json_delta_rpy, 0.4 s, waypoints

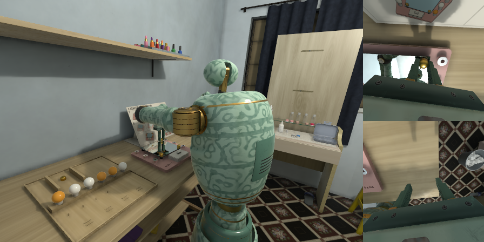R 457 -305 144, 0 -1 -100, 34 -94 1, 62. L 578 12 57, 0 0 -100, 3 -100 0, 21. Base. Camera -356 683 500, 71 -65 -26, -67 -74 5

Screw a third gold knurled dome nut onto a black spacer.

{"right": {"position": {"x": 0.0, "y": 0.0, "z": 0.1}}, "left": {"position": {"x": 0.1, "y": 1.4, "z": -0.7}, "rotation": {"roll": -0.1, "pitch": 0.1, "yaw": -49.6}, "grip": 0.13}}
